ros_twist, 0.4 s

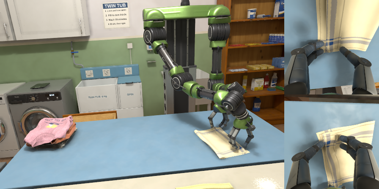R 649 100 884, 12 -11 -99, 7 -99 12, 40, tips 0 -29 145, 12 28 146, -12 28 146. L 430 82 885, 1 -15 -99, 9 -98 15, 40, tips 0 29 145, 12 -28 147, -12 -28 146. Base. Camera 1482 -431 1458, -95 7 -31, 9 99 -6

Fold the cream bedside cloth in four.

right_twist: {linear: {x: -0.002, y: 0.000, z: 0.000}, angular: {x: 0.04, y: 0.00, z: 0.00}}
right_gripper: {position: 0.051}
right_thumb: {thumb_x: 0.000, thumb_y: -0.015, thumb_z: 0.000}
right_index: {index_x: 0.000, index_y: 0.015, index_z: 0.000}
right_middle: {middle_x: 0.000, middle_y: 0.016, middle_z: 0.000}
left_twist: {linear: {x: 0.000, y: -0.004, z: -0.001}, angular: {x: 0.06, y: 0.00, z: 0.00}}
left_gripper: {position: 0.051}
left_thumb: {thumb_x: 0.000, thumb_y: 0.015, thumb_z: 0.000}
left_index: {index_x: 0.000, index_y: -0.015, index_z: 0.000}
left_middle: {middle_x: 0.000, middle_y: -0.015, middle_z: 0.000}
cmd_vel: {linear: {x: 0.000, y: 0.000}, angular: {z: 0.000}}
